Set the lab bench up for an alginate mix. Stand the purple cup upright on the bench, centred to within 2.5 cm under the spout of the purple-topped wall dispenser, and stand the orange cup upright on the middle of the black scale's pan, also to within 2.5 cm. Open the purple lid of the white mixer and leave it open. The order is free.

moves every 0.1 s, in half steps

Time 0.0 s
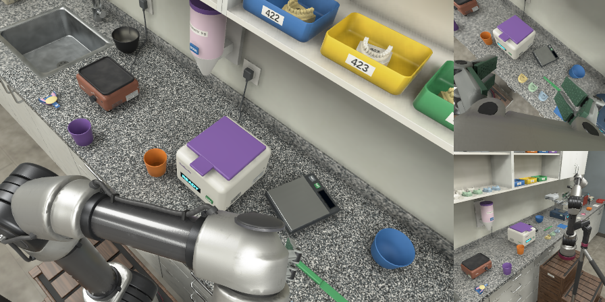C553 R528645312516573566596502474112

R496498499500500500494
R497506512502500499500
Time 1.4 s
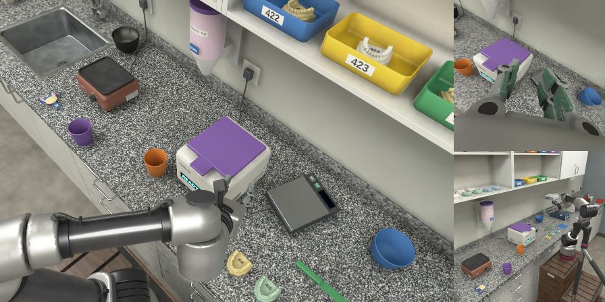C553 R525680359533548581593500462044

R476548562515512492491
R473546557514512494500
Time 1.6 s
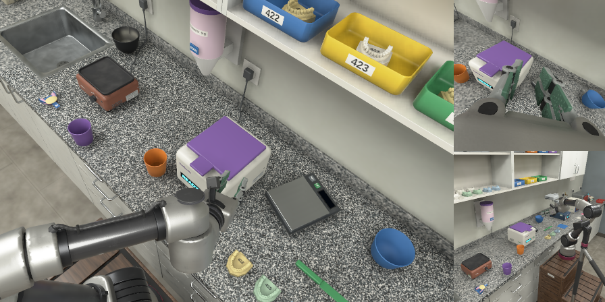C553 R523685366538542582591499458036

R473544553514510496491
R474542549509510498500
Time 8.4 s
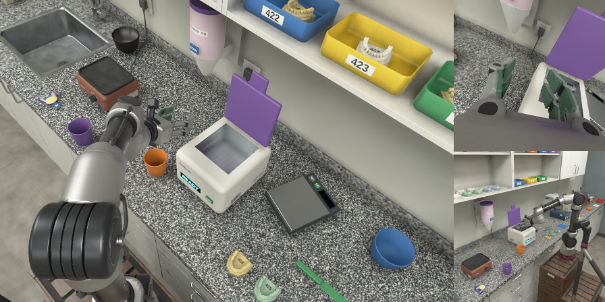C553 R482700430545546576586499450064

R400552515498474501512
R400550515498474501500
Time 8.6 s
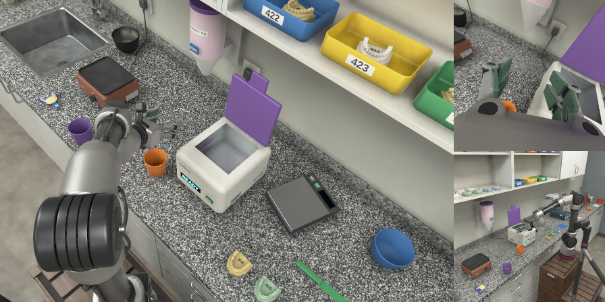C553 R472705431538547580591499458074

R400552515498474501512
R400550515497474503500
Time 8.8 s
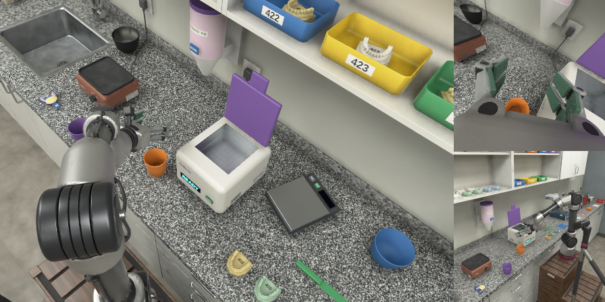C553 R462711433530548582594499466085

R399552517497476503513
R400550515496476501500
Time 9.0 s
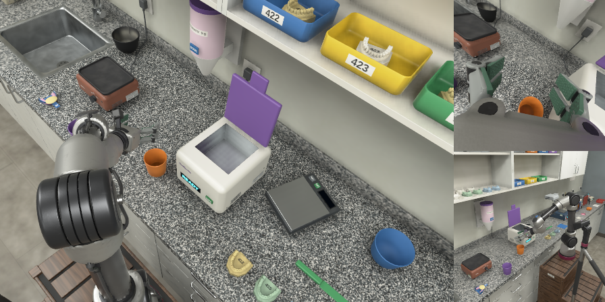C553 R452716435523549584596500474097

R400550515496474501513
R401548513498474501500
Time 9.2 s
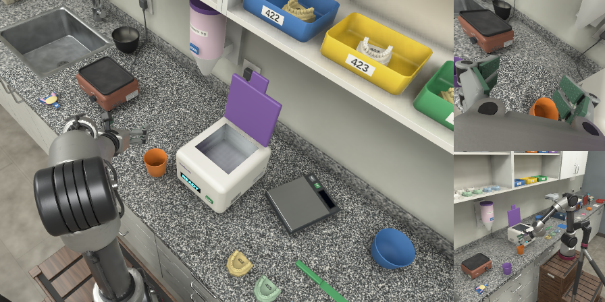C553 R441722437515551585598499483108

R401550513498474501506
R401550513498474501500
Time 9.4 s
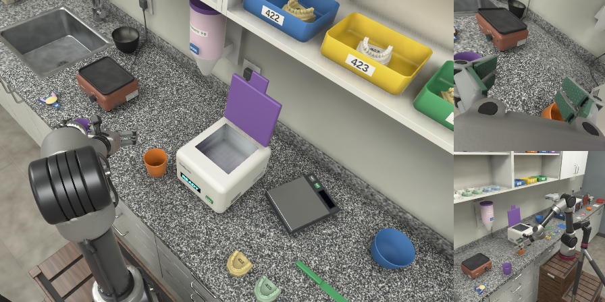C553 R431727439508551585600499491112

R401550513498474501500
R401548513498476501500
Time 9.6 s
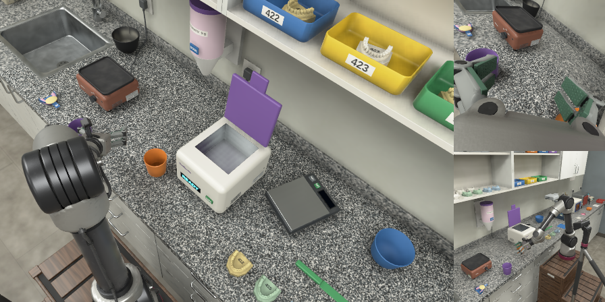C553 R421733440500552585600499500112

R401548513498476501500
R405546513498476501500
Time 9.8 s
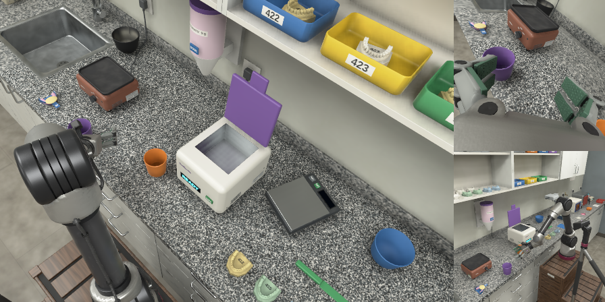C553 R411738442493553584600500508112

R412542510498478499500
R431532508498482499500
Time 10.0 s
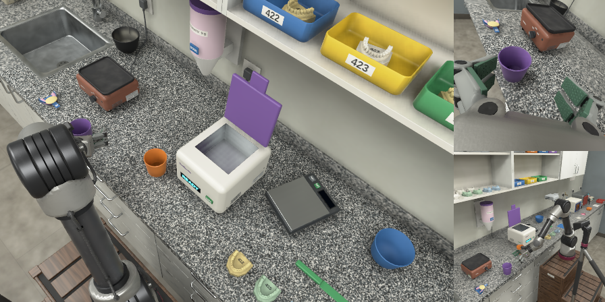C553 R402742443488554583599499515112

R451522505499488502500
R475508501499492502500
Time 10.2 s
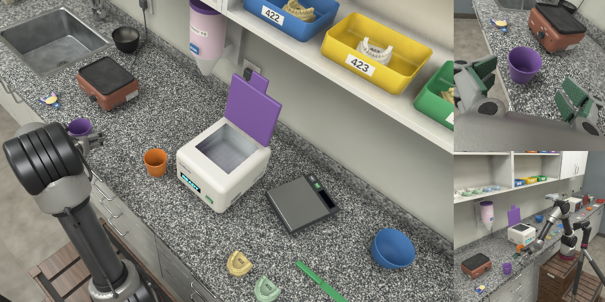C553 R398745444484554582598500519112

hold
R501496498
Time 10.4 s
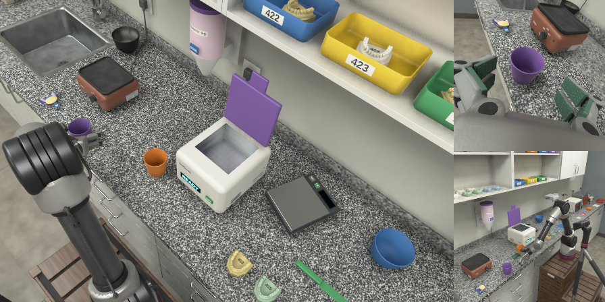C553 R397745444483555582598500520112

hold
R498500501
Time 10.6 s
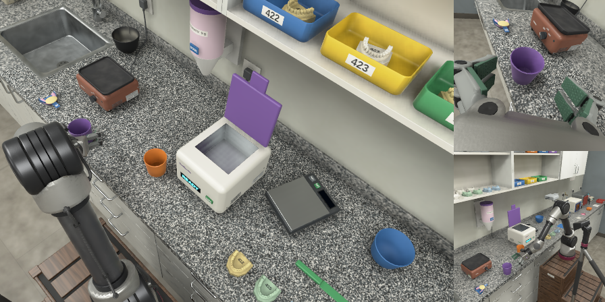C553 R397745444483555582598500520112

R491510516
R486524535
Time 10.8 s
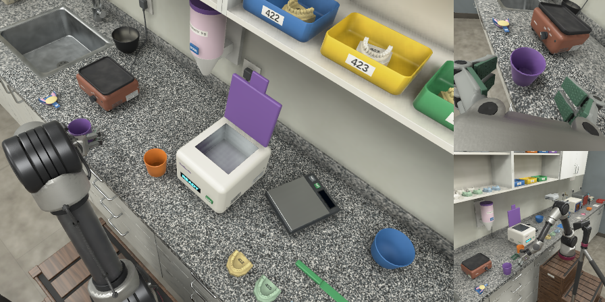C553 R396747446483555582598500520112

R479534552
R478540556
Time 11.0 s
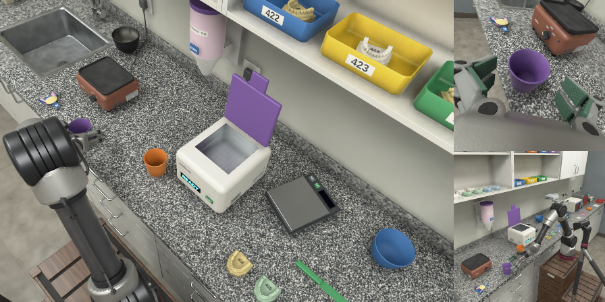C553 R394751453483555582598500520112

R479534550
R483526537502500501500
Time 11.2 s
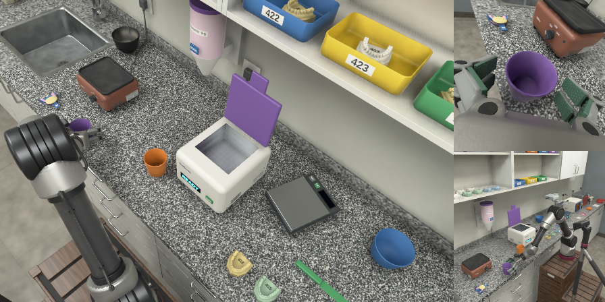C553 R392755458484555582598500520112

R490512520
hold
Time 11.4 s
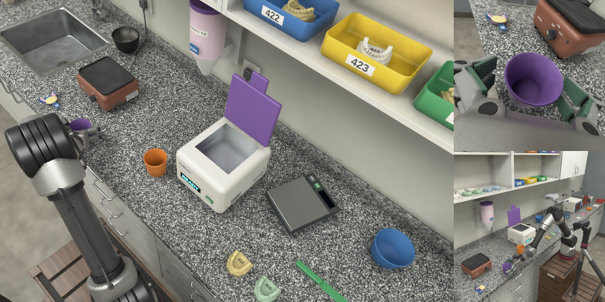C553 R391756460483554582598500520112

hold
R499494496500500500460
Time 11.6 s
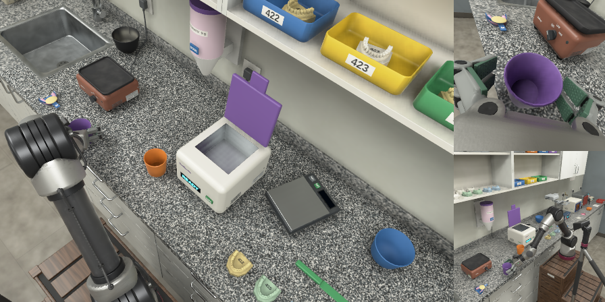C553 R392756460483554582598500520112

R499496498500500500460
R501496498500500500460
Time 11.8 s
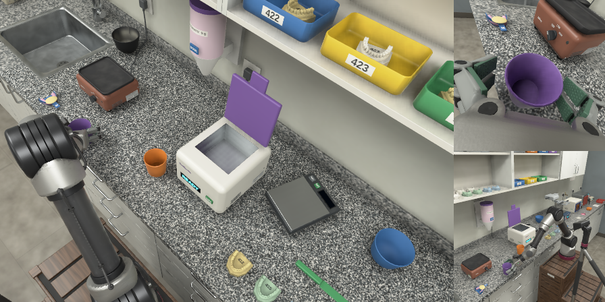C553 R391756460483554582598500520112

hold
hold
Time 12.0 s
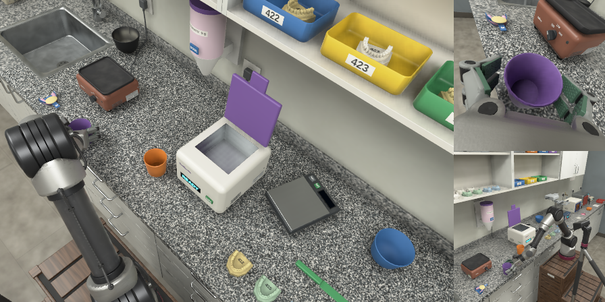C553 R391756460483555582598500520091

R499496496502500501466
hold
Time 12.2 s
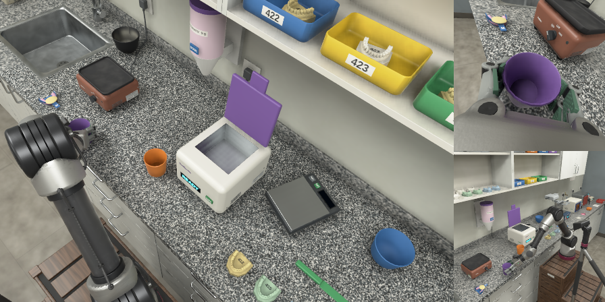C553 R391756460483554582598500520074

hold
R501494498
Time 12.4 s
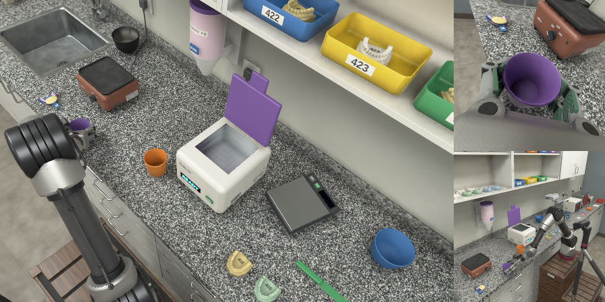C553 R391756460483554582598500520074

R501476498500500500493
R501454498500500500504
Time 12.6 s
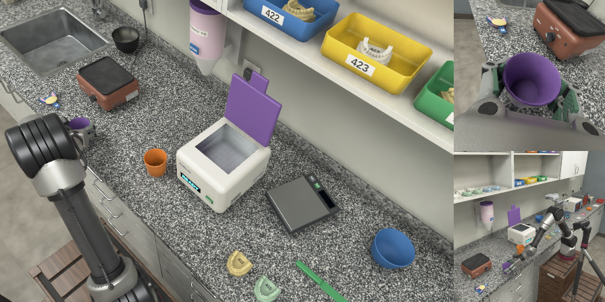C553 R391753460483554583598500520074

R499446496
R499454498
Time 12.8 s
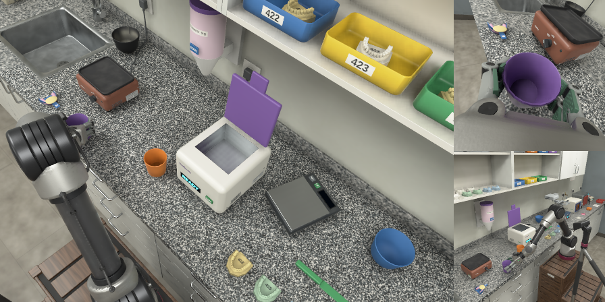C553 R391748459483554583598500520074

R501472498
hold
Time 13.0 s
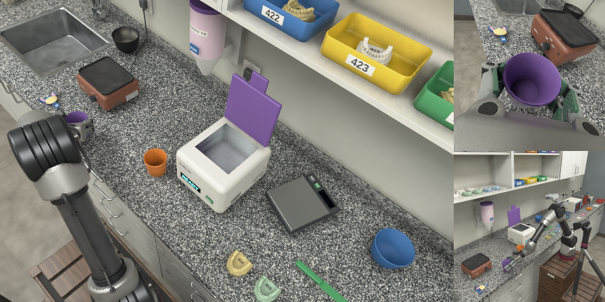C553 R392746460483554582598500520074

R499494498
R499496498
hold
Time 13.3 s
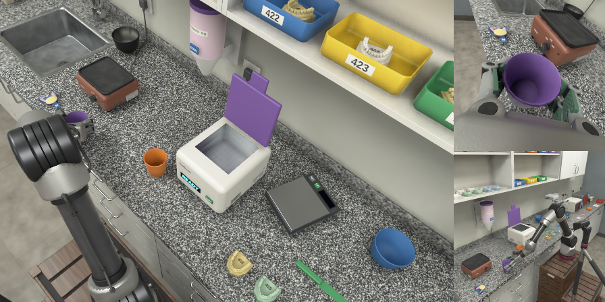C553 R391746460483554582598500520074

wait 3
R501496496
hold
R501496496
hold
hold
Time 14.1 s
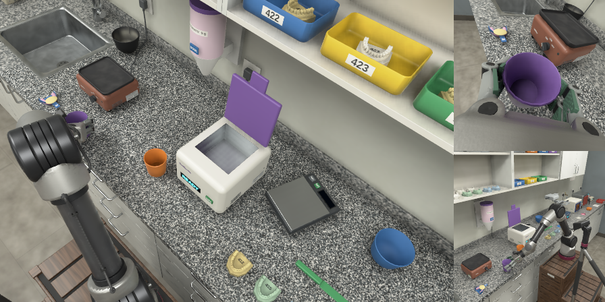C553 R392746460483554582598500520074

R519488505500504500500
R543480518500508500500
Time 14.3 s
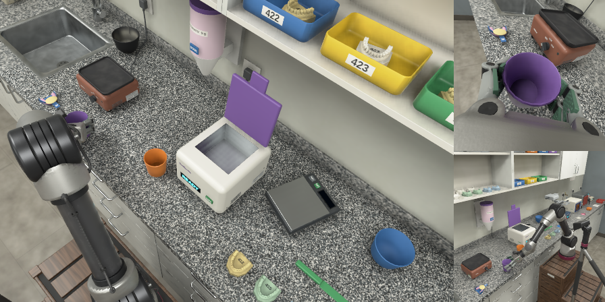C553 R393745460484554583598500519074

R568474532500512500500
R583474538500516500500
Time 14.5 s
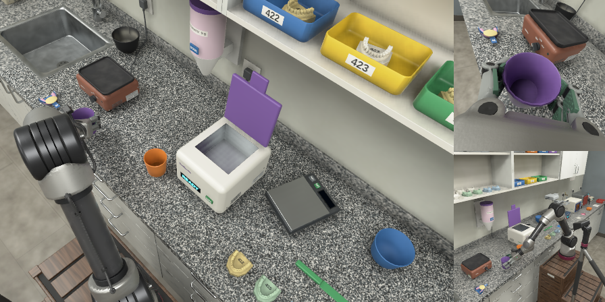C553 R399743463487554583599500515074

R594476543500518500500
R598482544501520498500
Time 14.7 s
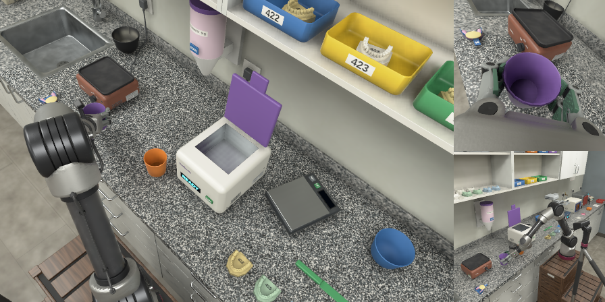C553 R409741468492554584600500509074

R598490544501520498500
R598496544500520500500
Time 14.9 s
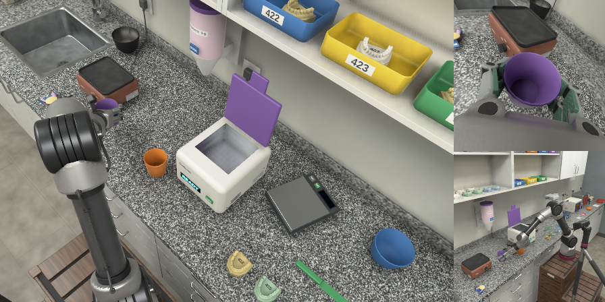C553 R419740473499554584600500502074

R600498545500520500500
R600498545500522500500
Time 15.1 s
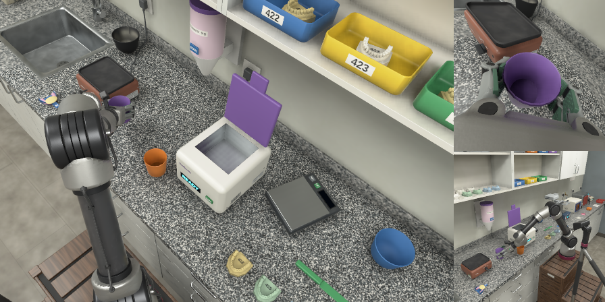C553 R430740478504555584600500495074

R598500544500520500500
R598504544501520498500
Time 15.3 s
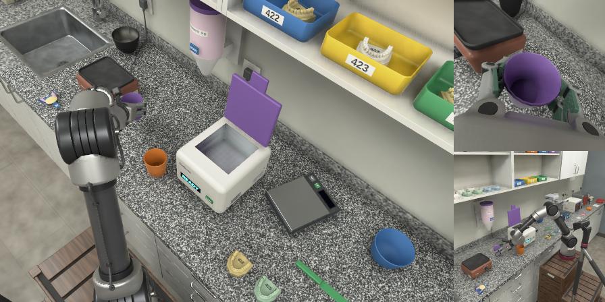C553 R440741483511555583599500487074

R598506542502520499500
R599510540500518500500
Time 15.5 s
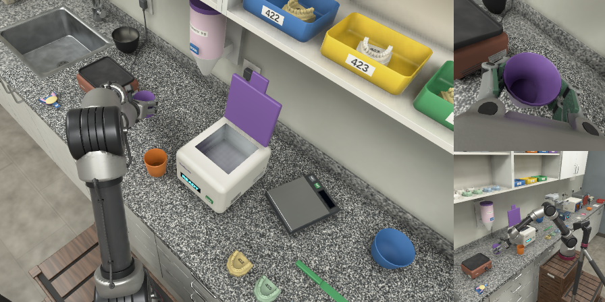C553 R450742488517554582598500480074

R599512540500518500500
R599514540500518500500
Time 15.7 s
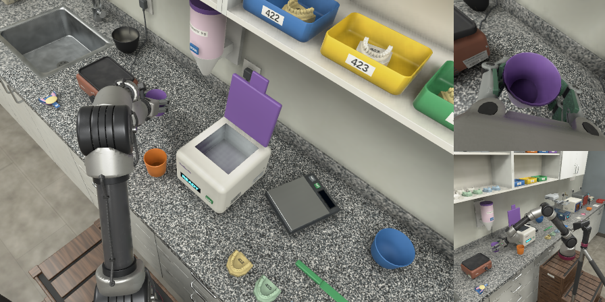C553 R461743492522555581597500474074

R597516540502518499500
R597516538502516499500
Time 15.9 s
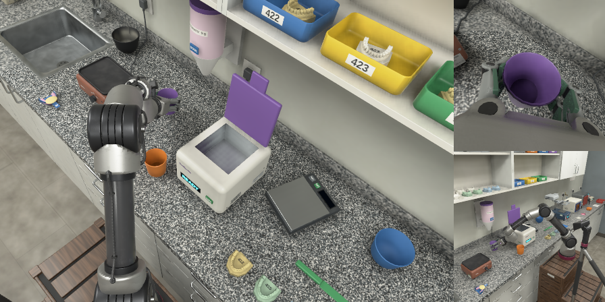C553 R471745497527555579595500468074

R598518536500516500500
R598518536500516500500
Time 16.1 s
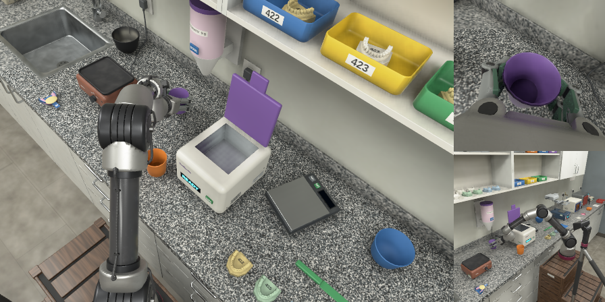C553 R482748501532555577593500462074

R595520533500514500500
R585518530502512501500
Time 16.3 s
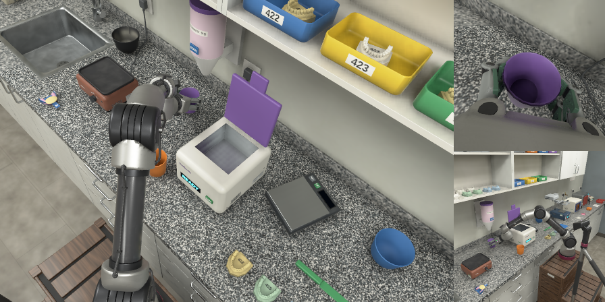C553 R492750505536555575590500457074

R568512523502510499500
R548508516
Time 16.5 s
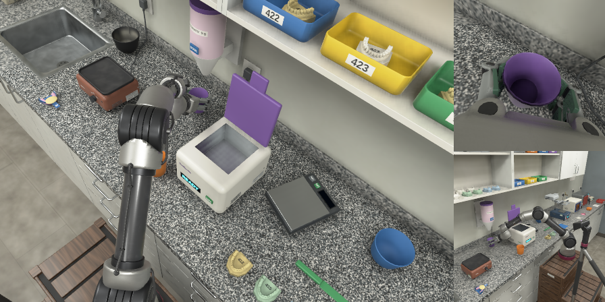C553 R500752508539555574589500454074

R523502507500504500500
hold
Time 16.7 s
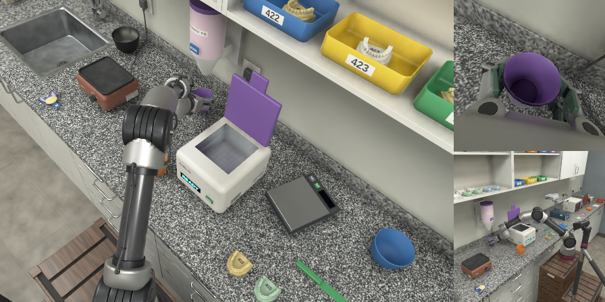C553 R503753509540554574588500453074

hold
hold
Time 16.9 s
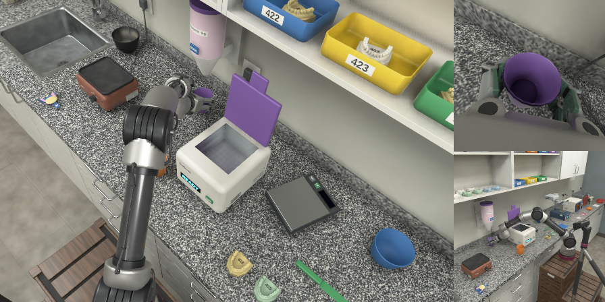C553 R503753509540555574588500452074

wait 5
R499498498
R499502498
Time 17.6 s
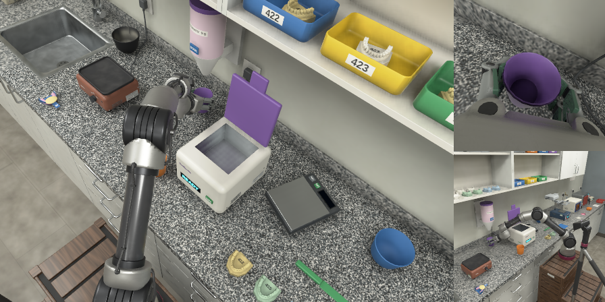C553 R502753509540555574588500452074

R499506498
R499508498
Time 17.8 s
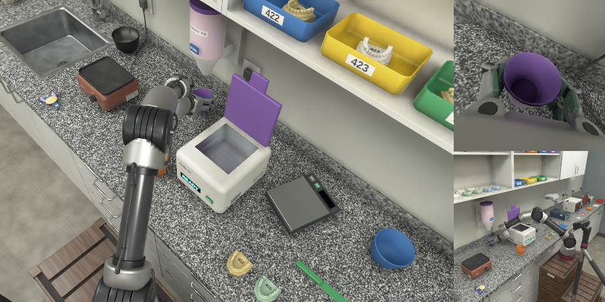C553 R502754509540555574588500452074

R499508498
R501508498
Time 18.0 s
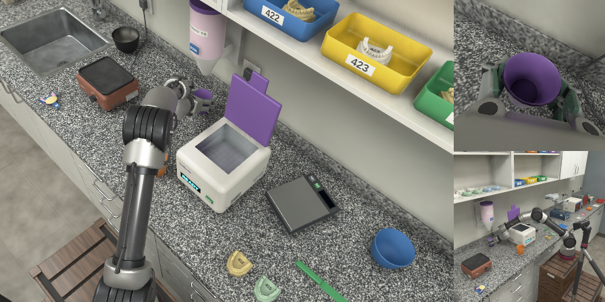C553 R502755509540555574588500452074

R501508498
R501496498
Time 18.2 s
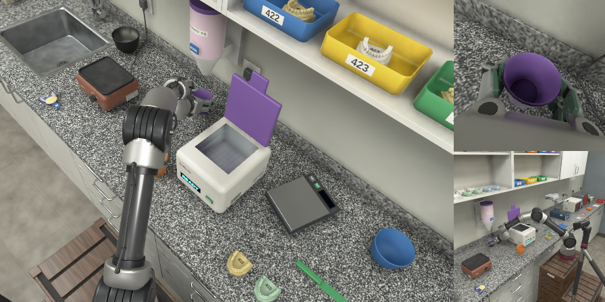C553 R502756509540554574588500452074

hold
hold
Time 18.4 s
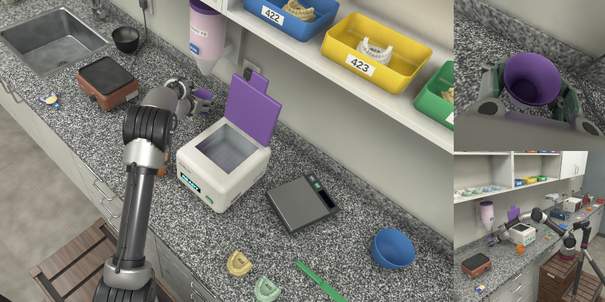C553 R502756509540555574588500452074

hold
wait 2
R499496496500500500537
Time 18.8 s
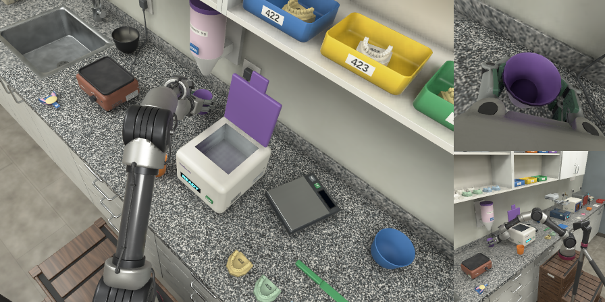C553 R502756509540555574588500452074

hold
hold
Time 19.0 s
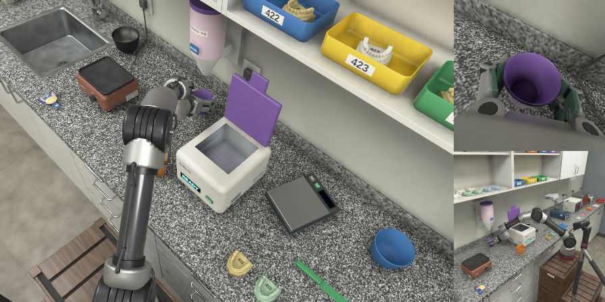C553 R502756509540555574588500452086

R501496498
hold
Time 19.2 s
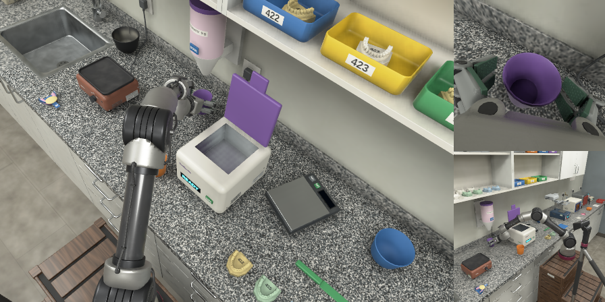C553 R502756509540555574588500452112

hold
R498494493
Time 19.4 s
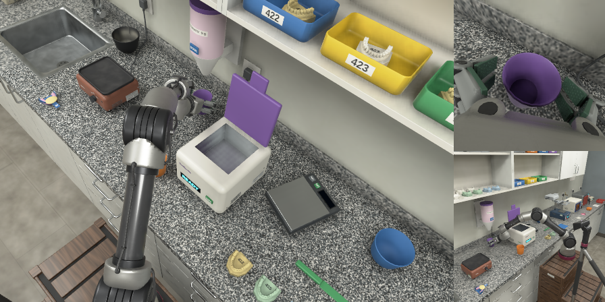C553 R502756509540555574588500452112

R488480476
R477466456
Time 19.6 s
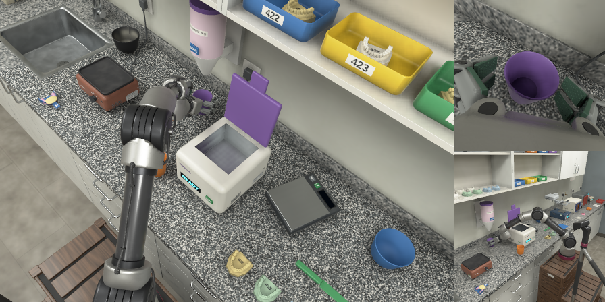C553 R501754506540555574588500453112

R466450436500502500500
R458446422498508499500
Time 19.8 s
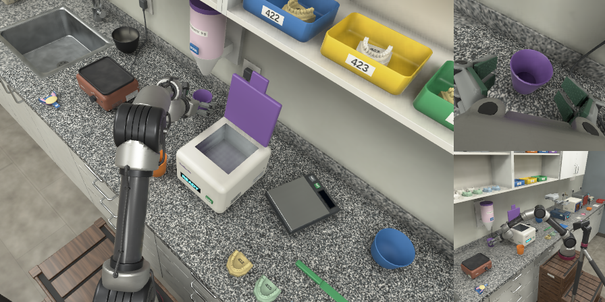C553 R497749499540555573588500452112

R451446409498514501500
R449456402498518501500
